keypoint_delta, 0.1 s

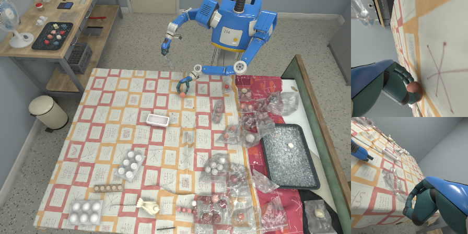R -98 1169 1315, -10 98 -14, -58 -17 -80, 0, tips 18 39 105, 19 51 109, 7 45 63. L 48 1292 1010, -14 57 -81, 98 0 -17, 34, tips 15 -20 125, 21 -66 126, 4 -71 125. Base. Camera 2072, -1 86 51, 100 1 0

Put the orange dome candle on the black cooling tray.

R500500500t503518488i504482486m500500500 L500500500490500501510500498t500491499i500503498m500504499 B500500500
